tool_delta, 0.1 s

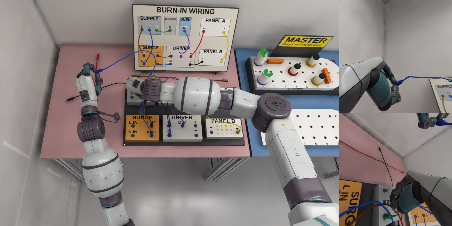R -62 1092 605, 20 94 28, -83 1 56, 0, tips 23 46 153, 34 63 154, 9 70 155. L -235 898 586, 8 41 91, 42 81 -40, 0, tips 25 -45 133, 27 -69 135, 9 -56 78. Base. Camera 1201, 7 91 41, 100 -7 0

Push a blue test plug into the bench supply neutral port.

R504499504502503499501t499507498i499498500m500497499 L500500500t502489495i502511494m500500500
